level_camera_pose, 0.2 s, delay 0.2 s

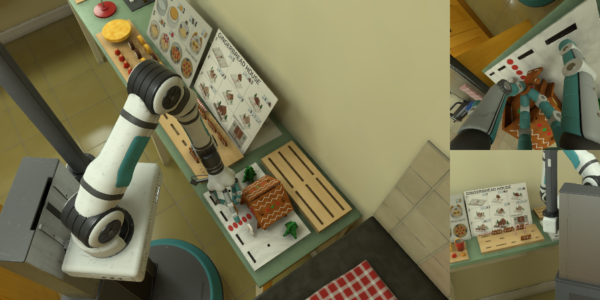R -50 1282 536, 31 85 -42, 83 -4 55, 9, tips 0 -12 147, 90 -29 145, 7 10 147, -8 10 147, -91 -29 145. Base. Camera 1370, -5 86 50, 100 6 0
R487820384531585458583496555009t500500500i500500500m500500500r500500500l500500500 B500500500

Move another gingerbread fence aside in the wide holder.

R487820384531585458583496555015t500496499i509497495m501501499r498503499l491497495
